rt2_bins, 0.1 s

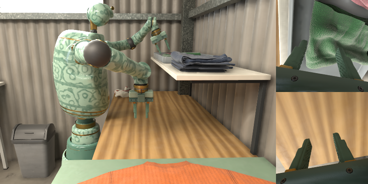R 342 -309 891, 1 0 -100, 100 -1 1, 43. L 529 261 1177, 44 0 -90, 90 0 44, 57. Base. Camera 305 -1247 1229, 2 97 -23, 100 -2 0

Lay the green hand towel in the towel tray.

0 128 128 128 128 128 128 155 126 129 138 129 126 127 123 128 128 128
